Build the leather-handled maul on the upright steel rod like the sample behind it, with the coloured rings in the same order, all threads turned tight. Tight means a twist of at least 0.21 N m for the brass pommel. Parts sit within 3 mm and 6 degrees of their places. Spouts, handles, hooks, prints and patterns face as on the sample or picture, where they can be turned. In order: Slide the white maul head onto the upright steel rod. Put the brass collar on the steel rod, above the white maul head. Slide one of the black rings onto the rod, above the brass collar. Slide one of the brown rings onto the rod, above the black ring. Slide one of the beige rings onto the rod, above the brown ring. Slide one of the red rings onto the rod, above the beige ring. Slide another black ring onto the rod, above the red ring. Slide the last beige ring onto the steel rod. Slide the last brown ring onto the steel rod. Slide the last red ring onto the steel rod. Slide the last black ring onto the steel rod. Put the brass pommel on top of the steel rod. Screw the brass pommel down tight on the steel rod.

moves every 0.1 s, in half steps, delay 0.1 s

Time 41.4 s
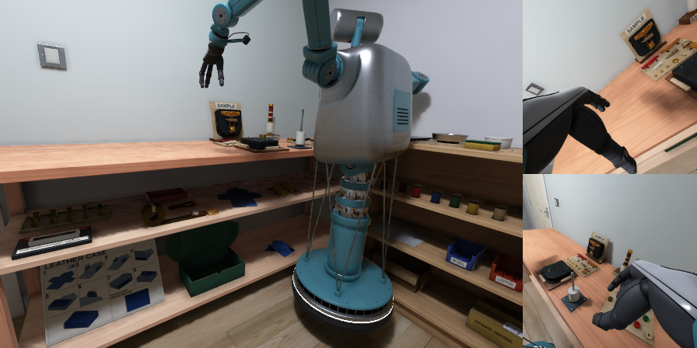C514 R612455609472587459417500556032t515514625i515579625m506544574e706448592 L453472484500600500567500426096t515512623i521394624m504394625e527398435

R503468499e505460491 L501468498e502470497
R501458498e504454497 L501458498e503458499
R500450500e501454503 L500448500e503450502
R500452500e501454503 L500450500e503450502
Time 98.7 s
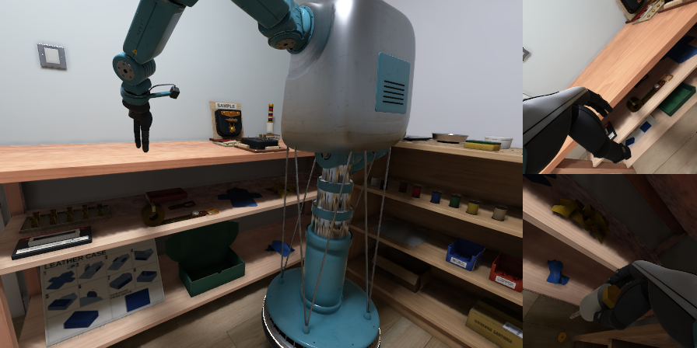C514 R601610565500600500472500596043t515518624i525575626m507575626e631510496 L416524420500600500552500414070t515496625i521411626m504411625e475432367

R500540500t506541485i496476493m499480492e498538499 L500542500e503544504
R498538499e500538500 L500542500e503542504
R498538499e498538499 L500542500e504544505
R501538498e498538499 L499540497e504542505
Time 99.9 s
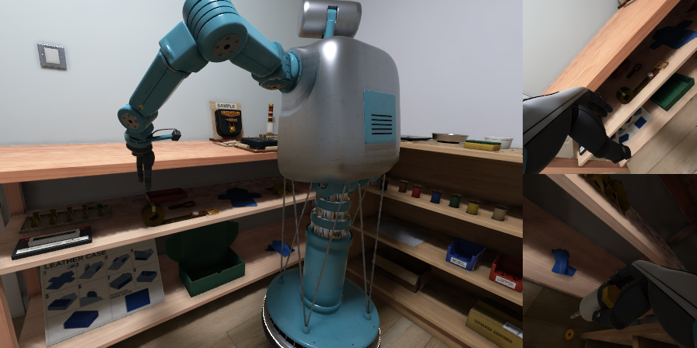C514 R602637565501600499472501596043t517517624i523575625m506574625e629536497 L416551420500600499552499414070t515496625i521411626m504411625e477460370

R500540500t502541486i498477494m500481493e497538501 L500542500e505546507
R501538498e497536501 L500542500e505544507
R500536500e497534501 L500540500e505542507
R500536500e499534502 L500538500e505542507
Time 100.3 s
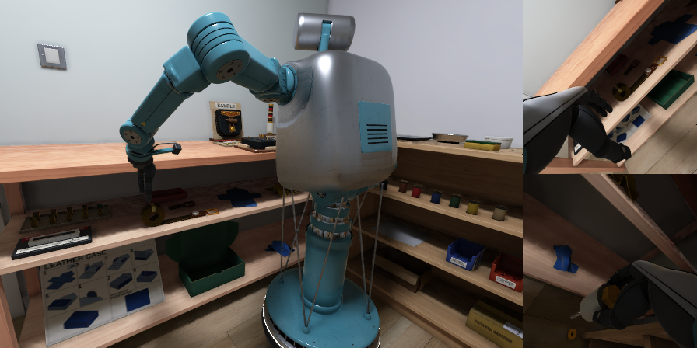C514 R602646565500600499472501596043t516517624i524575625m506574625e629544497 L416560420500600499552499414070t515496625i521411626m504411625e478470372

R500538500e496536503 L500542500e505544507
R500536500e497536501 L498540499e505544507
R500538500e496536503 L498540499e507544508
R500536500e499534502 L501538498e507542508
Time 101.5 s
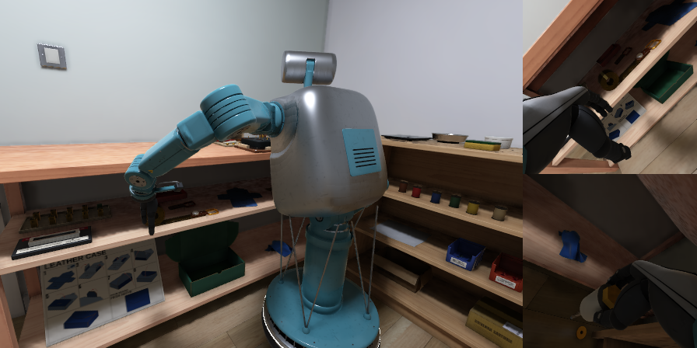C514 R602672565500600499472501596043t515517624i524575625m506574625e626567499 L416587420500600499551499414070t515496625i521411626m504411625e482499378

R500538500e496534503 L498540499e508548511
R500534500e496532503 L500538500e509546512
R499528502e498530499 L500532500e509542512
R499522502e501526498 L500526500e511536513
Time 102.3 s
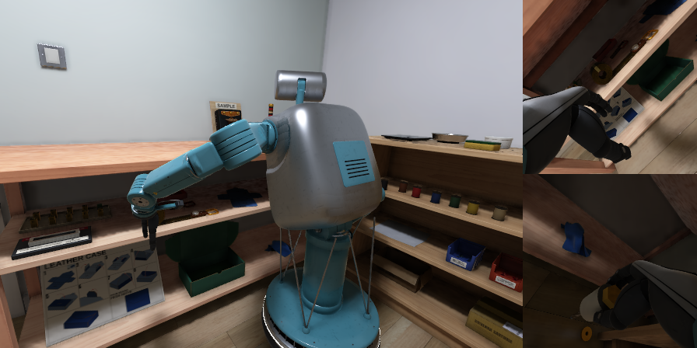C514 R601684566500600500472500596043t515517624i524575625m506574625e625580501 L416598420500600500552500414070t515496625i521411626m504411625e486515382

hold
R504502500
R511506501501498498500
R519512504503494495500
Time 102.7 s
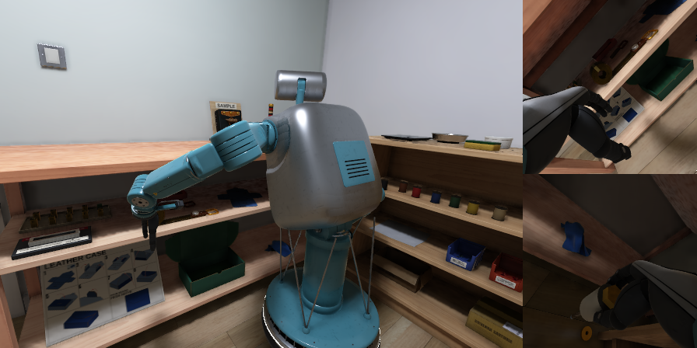C514 R602684566500600500472500596043t515517624i524575625m506574625e624580501 L416598420500600500552500414070t515496625i521411626m504411625e487516382

R525518505504490493500
R529522505504490493500
R531522506504492493500
R532522504504492493500
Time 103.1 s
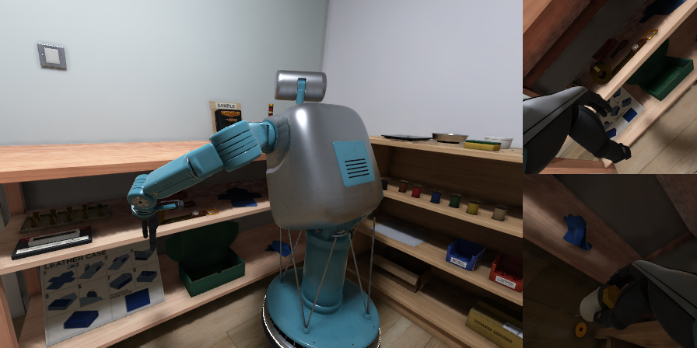C514 R607689567505600503465498594043t515517624i524575625m506574625e625581505 L416598420500600500552500414070t515496625i521411626m504411625e486516382

R531520506504490493500
R529520505504490493500
R528520504504492493500
R521516503503494495500t502541486
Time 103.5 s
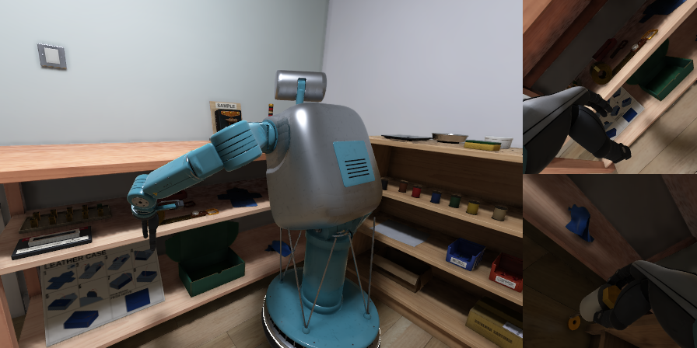C514 R614694568509599507459497591043t515517624i524575625m506574625e625583511 L416598420500600500552500414070t515496625i521411626m504411625e486516382

R514510503502496497500
hold
hold
R500498500
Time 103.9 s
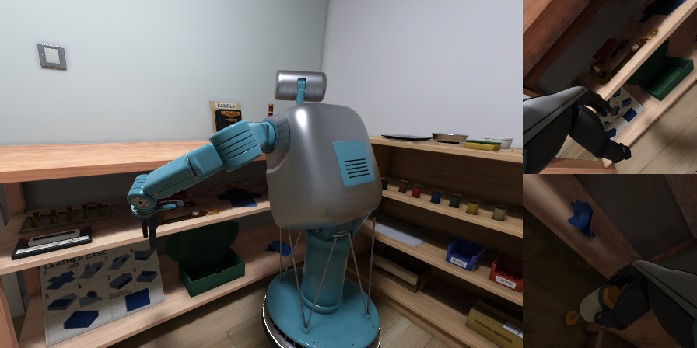C514 R617696569511599508457497590043t513517624i524575625m506574626e624584514 L416598420500600500552500414070t515496625i521411626m504411625e486516382

hold
hold
R503506506
R506512510
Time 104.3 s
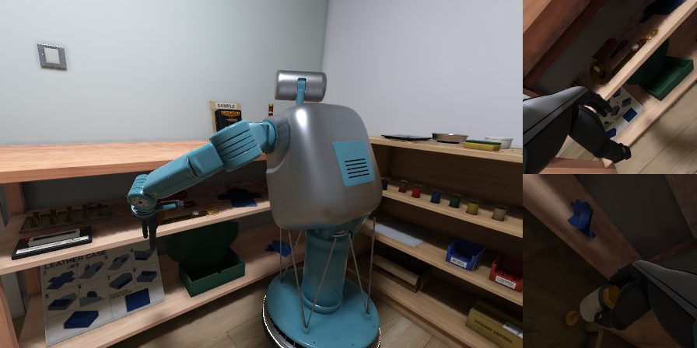C514 R617696569511599508457497590043t513517624i524575625m506574626e624584514 L416598420500600500552500414070t515496625i521411626m504411625e486516382

R506512510
R505510507
R503508504
R501506503t505541486m500480492
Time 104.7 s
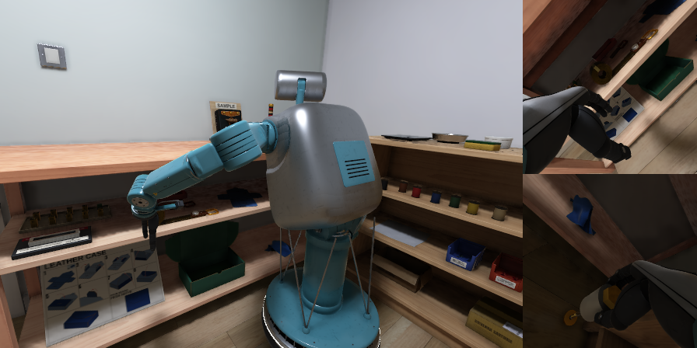C514 R618699571511599509457497590043t513517624i524575625m506574626e622586519 L416599420500600500552500414070t515496625i521411626m504411625e486516382

R500504500
R500504500
R501506498
R500506500
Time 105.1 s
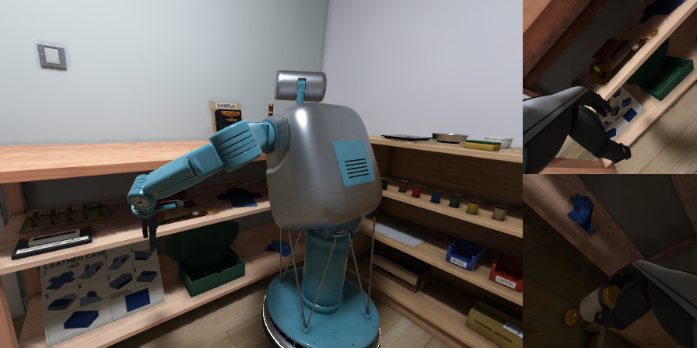C514 R618701571511599508457497590043t514517624i524575625m506574625e621587522 L416599420500600500552500414070t515496625i521411626m504411625e486516382

R500504500
R500504500
R501504503
R502504501
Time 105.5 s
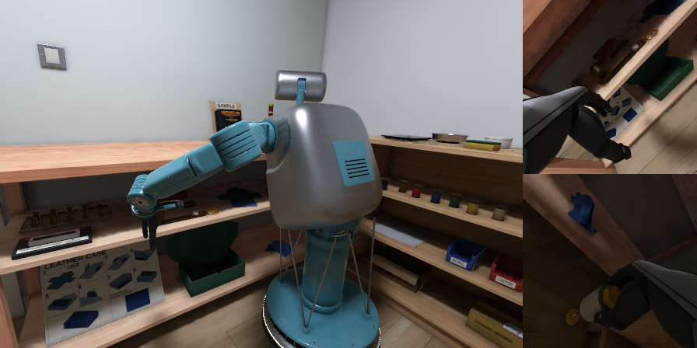C514 R618702571511599508457497590043t514517624i524575625m506574625e619588524 L416599420500600500552500414070t515496625i521411626m504411625e486516382

hold
hold
R500502500
Rt506541486
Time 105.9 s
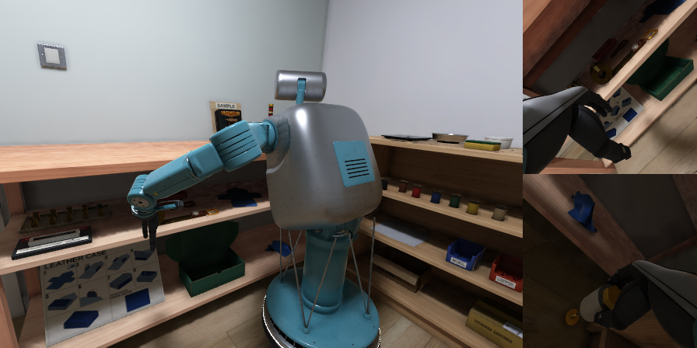C514 R619703571511599508457497590043t514517624i524575625m506574625e618588525 L416599420500600500552500414070t515496625i521411626m504411625e486516382

hold
hold
R498496499
R498492499501498498500
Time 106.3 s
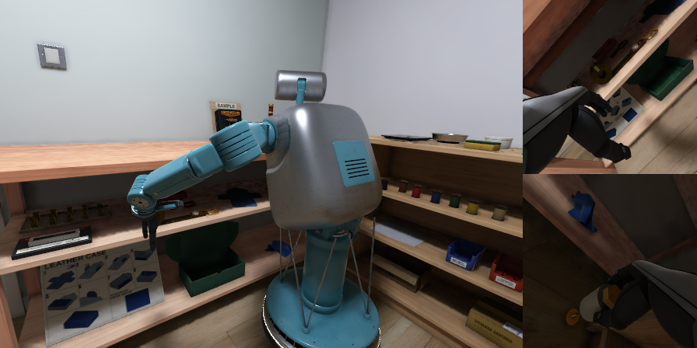C514 R618703571511599508457497590043t515517624i524575625m506574625e618588526 L416599420500600500552500414070t515496625i521411626m504411625e486516382

hold
R503498502501496498500
R504498505499494497500
R504498505499494497500
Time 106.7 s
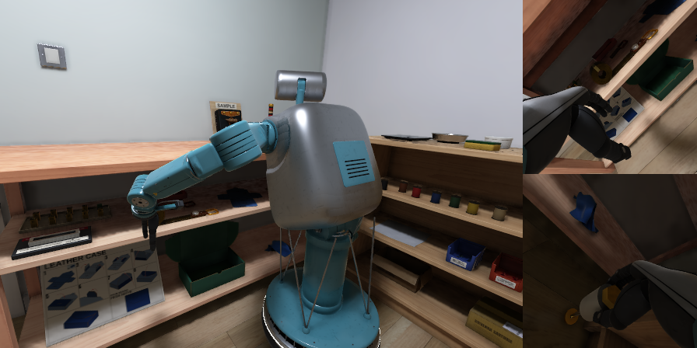C514 R619702571512599509454498589043t516517624i524575625m506574625e619588524 L416599420500600500552500414070t515496625i521411626m504411625e486516382

R505498503501494498500
R505498503501494498500
R504498505501494498500
R504498505501494498500
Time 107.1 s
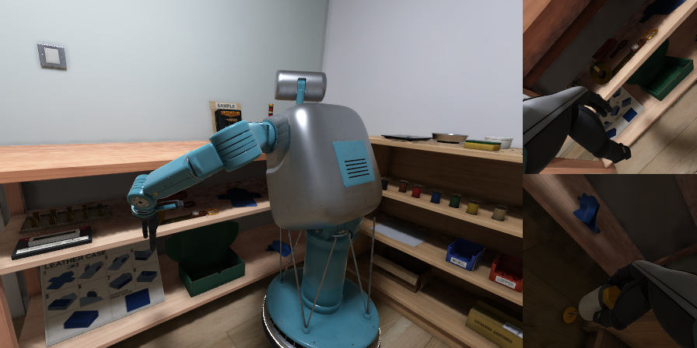C514 R620702572513599510450498587043t516517624i524575625m506574625e620588526 L416599420500600500552500414070t515496625i521411626m504411625e486516382

hold
hold
hold
hold
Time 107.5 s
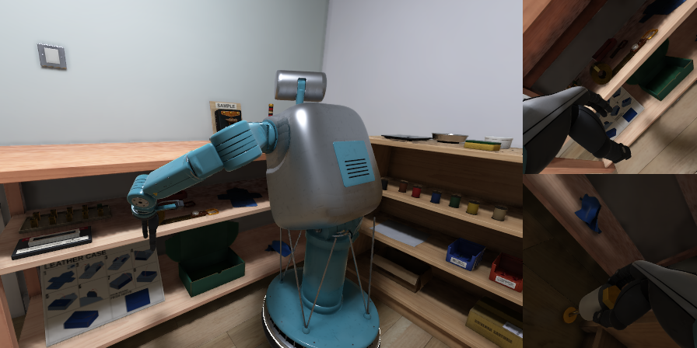C514 R620702572514599510448498586043t516517624i524575625m506574625e620588527 L416599420500600500552500414070t515496625i521411626m504411625e486516382

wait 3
R501500503502498497500t503541486
R503500504502496497500
R503498502502494497500
R504500500500494496500
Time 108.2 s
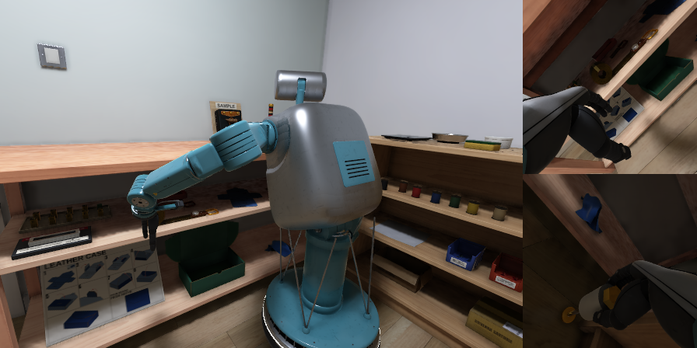C514 R620702573515598511447499585043t516517624i524575625m506574625e619588528 L416599420500600500552500414070t515496625i521411626m504411625e486516382

R503500502501496494500
R505500503503496495500
R504500500502494497500
R503500502502494497500
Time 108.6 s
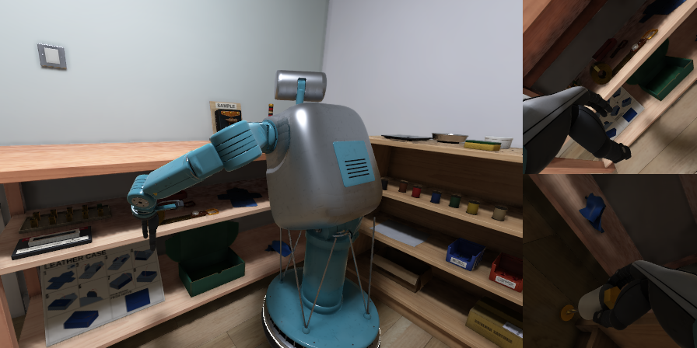C514 R621702573518598513444499583043t516517624i524575625m506574625e619588528 L416599420500600500552500414070t515496625i521411626m504411625e486516382

R503500502500494496500
R503502502500496496500
R505502503503496495500
R503500504503496495500
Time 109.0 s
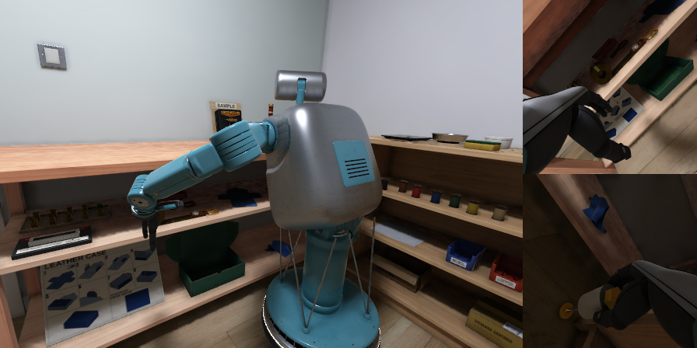C514 R622703574519597514440500580043t516517624i524575625m506574625e619588529 L416599420500600500552500414070t515496625i521411626m504411625e486516382

R501500503
R502500501501498498500
hold
hold
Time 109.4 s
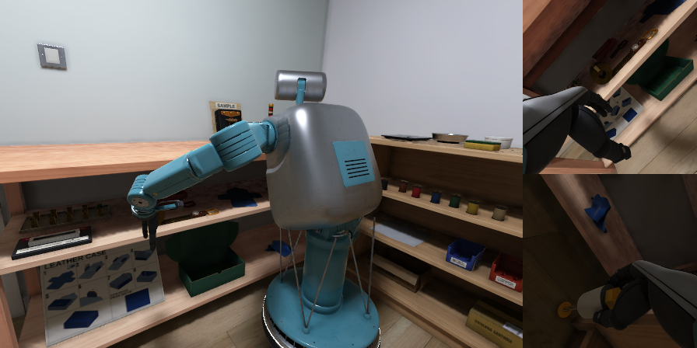C514 R622702574521597515439500579043t516517624i524575625m506574625e619588530 L416599420500600500552500414070t515496625i521411626m504411625e486516382

R495500497t502541486
R491500492
R487500490
R489500491
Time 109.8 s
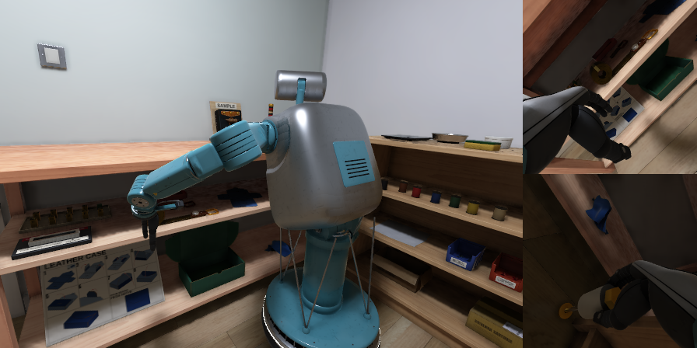C514 R621703573521597515439500579043t515517624i524575625m506574625e619588528 L416599420500600500552500414070t515496625i521411626m504411625e486516382

R494498494
R498498499
hold
R499498502
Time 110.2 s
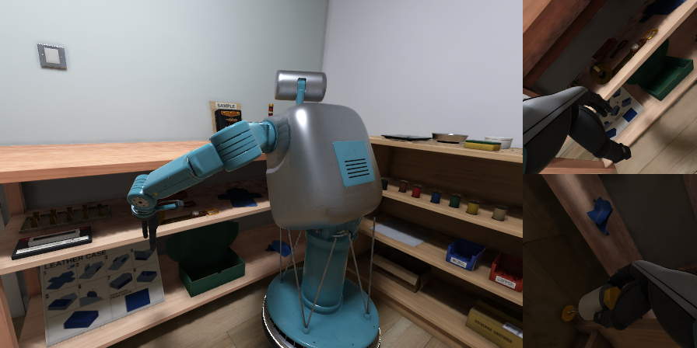C514 R620703572521597515439501579042t515517624i524575625m506574625e619588526 L416599420500600500552500414070t515496625i521411626m504411625e486516382

hold
hold
R500496500
hold
R503496504
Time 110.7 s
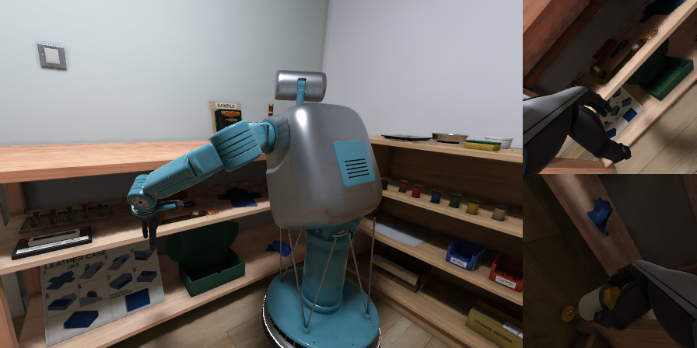C514 R620702572521597515439501579042t515517624i524575625m506574625e619588526 L416599420500600500552500414070t515496625i521411626m504411625e486516382

R504498505
R506498506501500498500
R507498504
R506498506501500498500
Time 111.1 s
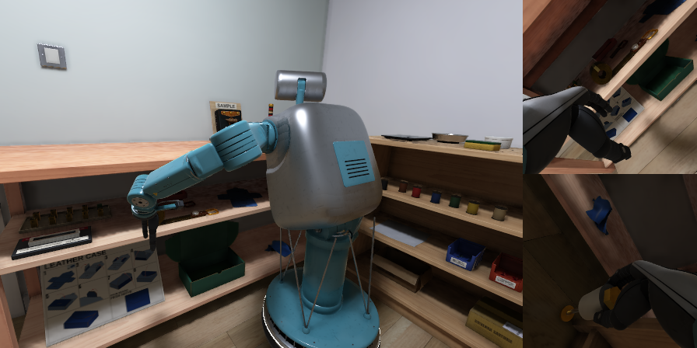C514 R621702573521596516439501579042t515517624i524575625m506574625e619588526 L416599420500600500552500414070t515496625i521411626m504411625e486516382

R504498505
R506498506501500498500
R507498504
hold
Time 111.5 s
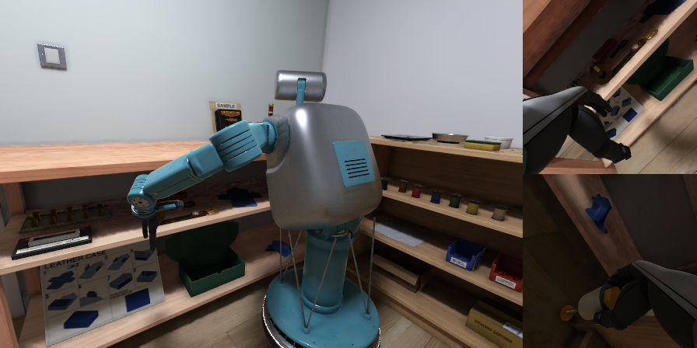C514 R622702574522596516439501579042t515517624i524575625m506574625e619588527 L416599420500600500552500414070t515496625i521411626m504411625e486516382

hold
hold
hold
hold
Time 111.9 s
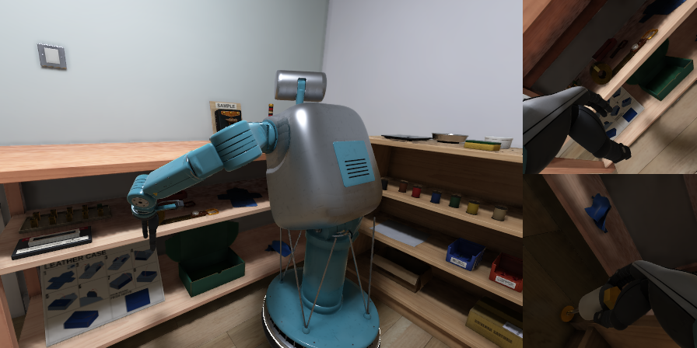C514 R622702574522596516439501579042t515517624i524575625m506574625e619588528 L416599420500600500552500414070t515496625i521411626m504411625e486516382

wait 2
R502498501501500498500
R505500503
R504500505
R504498505501498498500
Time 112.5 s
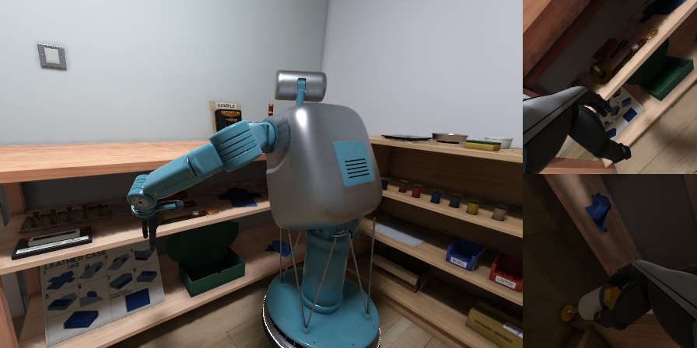C514 R623702575523596516439501579042t515517624i524575625m506574625e619588528 L416599420500600500552500414070t515496625i521411626m504411625e486516382

R497500498500488496500
R490502494498476492500
R486504492497472489500
R487504490497472489500
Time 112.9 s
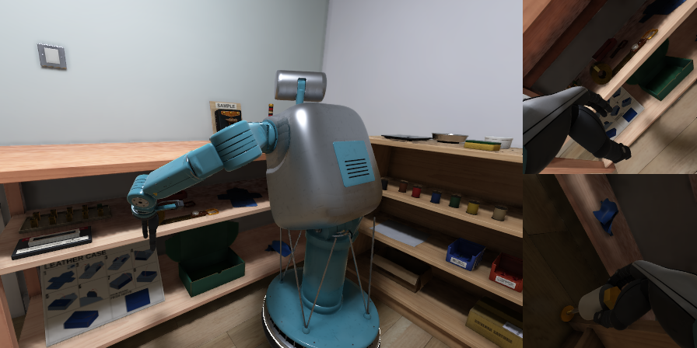C514 R622703574524595518430504571042t515517624i524575625m506574625e619588529 L416599420500600500552500414070t515496625i521411626m504411625e486516382

R487502490496470491500
R491502492495470493500
R494502494496470491500
R494502494496470491500
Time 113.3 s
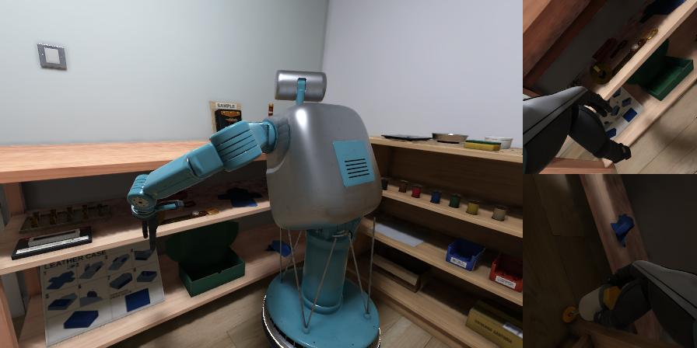C514 R619703573526594521417511554042t515517624i524575625m506574625e621587531 L416599420500600500552500414070t515496625i521411626m504411625e486516382

R494502494494470490500
R493502496494472490500
R494502494494472490500
R494502494494470490500
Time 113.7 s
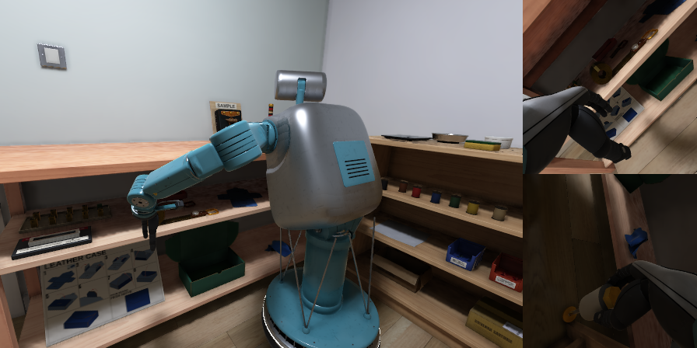C514 R618704571529593524408520534042t514517624i524575625m506574625e623586533 L416599420500600500552500414070t515496625i521411626m504411625e486516382

R493504496494468490500
R493504496492468489500
R494502494492468489500t505541486
R494502494492468489500
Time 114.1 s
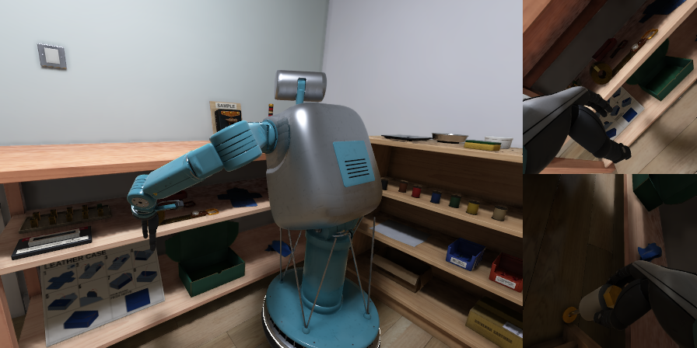C514 R617705570530592526405528510042t514517624i524575625m506574625e624585538 L416599420500600500552500414070t515496625i521411626m504411625e486516382

R494504494491468488500
R493502496492468486500
R493502496492470489500
R496502495492472489500
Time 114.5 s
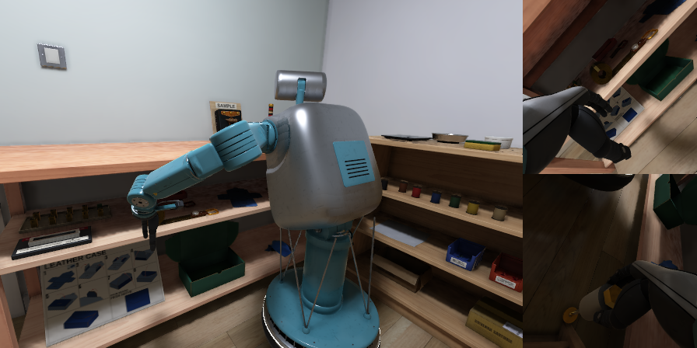C514 R615705569532591528408537485042t515517624i524575625m506574625e625583545 L416599420500600500552500414070t515496625i521411626m504411625e486516382

R497502496492472489500
R496502495492472491500
R496502495490472490500
R497500498491474488500
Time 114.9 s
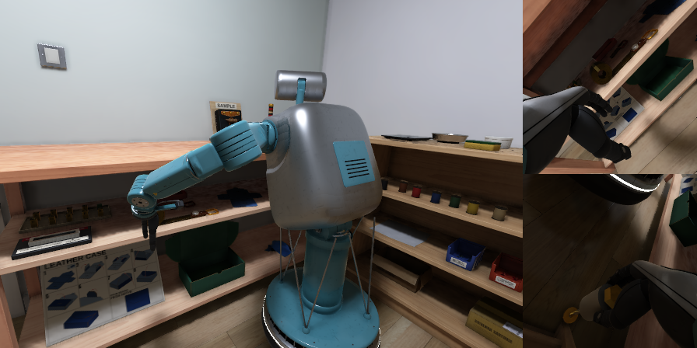C514 R614706568532590530417542464042t515517624i524575625m506574625e623582552 L416599420500600500552500414070t515496625i521411626m504411625e486516382

R500500500495484493500
hold
hold
hold
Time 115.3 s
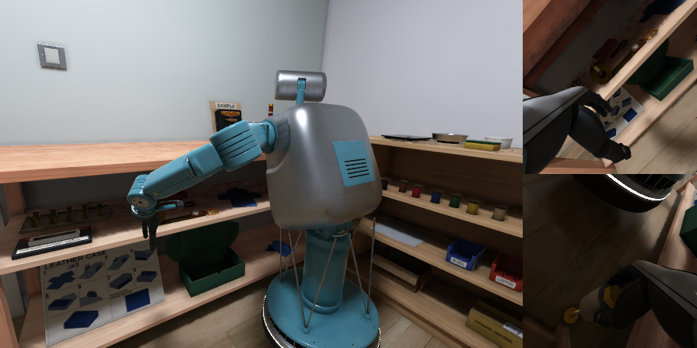C514 R614706568533589530423544455042t515517624i524575625m506574625e620582557 L416599420500600500552500414070t515496625i521411626m504411625e486516382

hold
R495502497500502496500
R490504497500504491500
R487506495503504490500
R490506494505502491500
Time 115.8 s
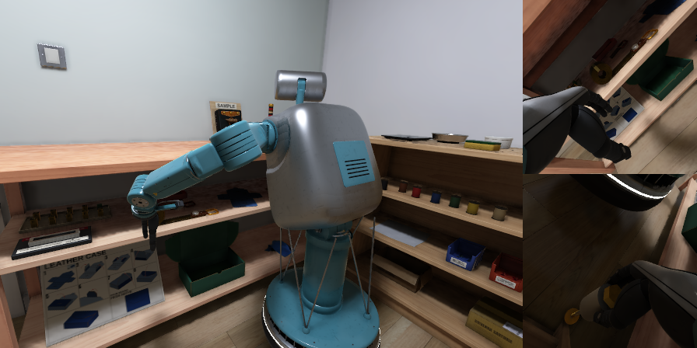C514 R613706568537588529423546456042t515517624i524575625m506574625e617582559 L416599420500600500552500414070t515496625i521411626m504411625e486516382

R491506492505502491500
R491506495507502492500
R488508489507502492500
R488510489508504491500
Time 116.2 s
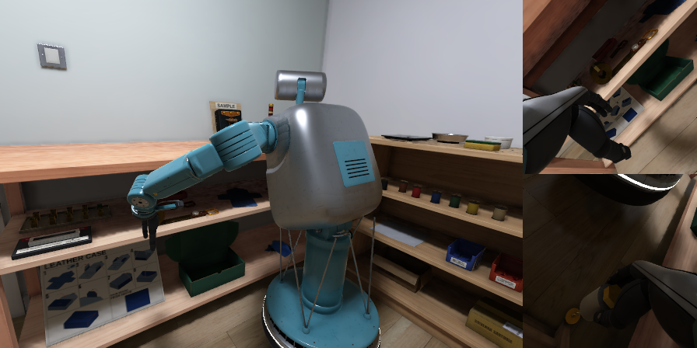C514 R611708566542585532426553459042t515517624i524575625m506574625e612583561 L416599420500600500552500414070t515496625i521411626m504411625e486516382

R487510490510504490500
R488510493512504491500
R488510493510502490500
R488510493510502490500
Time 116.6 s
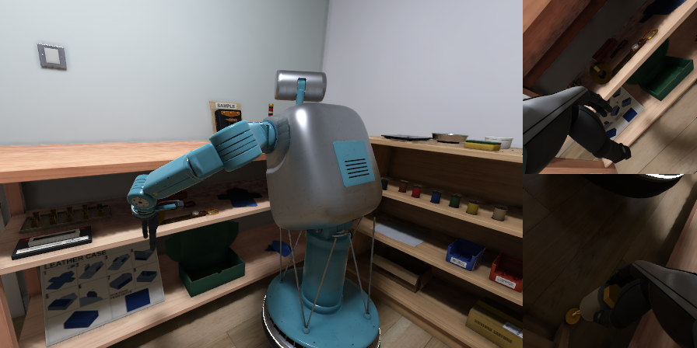C514 R609710564549579537428560465042t515517624i524575625m506574625e603585560 L416599420500600500552500414070t515496625i521411626m504411625e486516382

R488510493509504492500
R491510492509504492500
R492510493509502492500
R492510493507500492500
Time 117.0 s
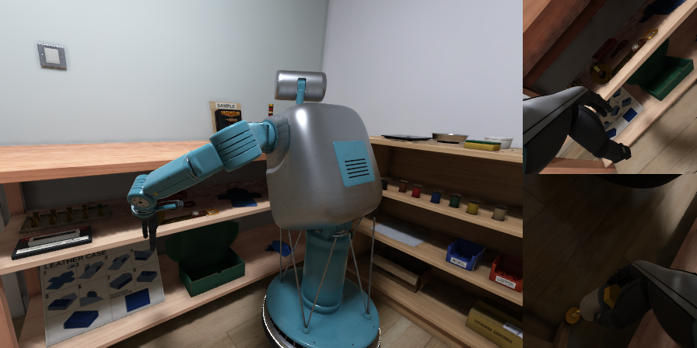C514 R606712563554573541432567471042t515517624i524575625m506574625e596588555 L416599420500600500552500414070t515496625i521411626m504411625e486516382

R495510493505500491500
R492508493505500491500
R493504496
hold
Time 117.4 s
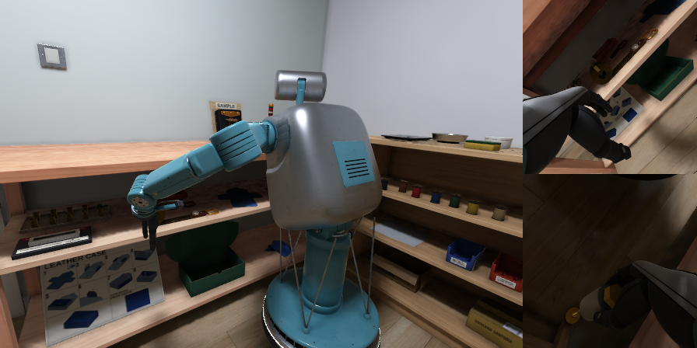C514 R605714562558568544436572474042t515517624i524575625m506574625e591591545 L416599420500600500552500414070t515496625i521411626m504411625e486516382

hold
hold
R506496501500500500500
R509492505499500502500
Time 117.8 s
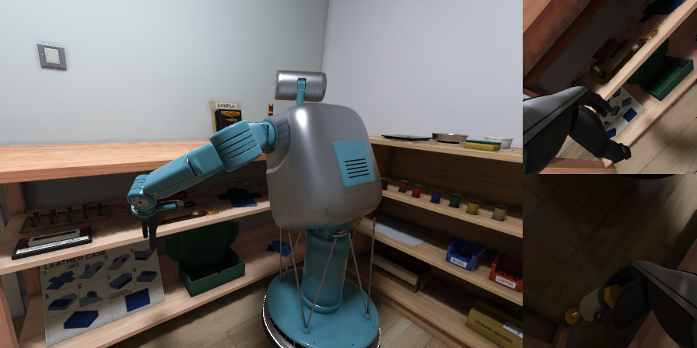C514 R604714562559568544436572474042t515517624i524575625m506574625e591592543 L416599420500600500552500414070t515496625i521411626m504411625e486516382

R511490509498500503500
R509488508498500503500
R509490508497500505500e526488535
R511490509495500504500e530488528
